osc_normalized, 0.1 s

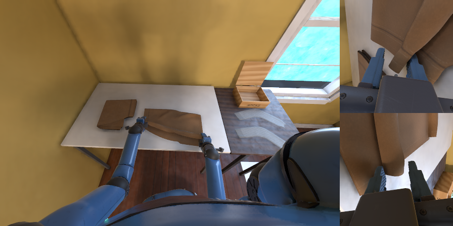R 451 -328 41, 76 -20 -62, 60 -16 79, 40. L 684 65 43, 76 -21 -61, -59 16 -79, 40. Base. Head -12 52. Camera 104 -16 847, 60 -13 -79, -21 -98 0

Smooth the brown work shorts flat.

[0.009, -0.002, 0.010, 0.000, 0.000, 0.000, -0.05, 0.006, 0.000, 0.010, 0.000, 0.000, 0.000, -0.06, 0.000, 0.000, 0.000, 0.000, 0.000]
